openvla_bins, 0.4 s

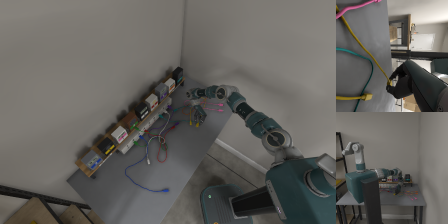R 219 82 1222, -27 94 22, 93 32 -21, 5, tips 15 33 124, 16 60 126, 6 44 64, -9 41 57, -22 41 51. Base. Camera 1119, 0 -55 -83

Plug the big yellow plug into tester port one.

142 64 84 121 169 198 0 129 134 125 129 122 126 128 129 127 127 130 127 128 129 127 128 128 128
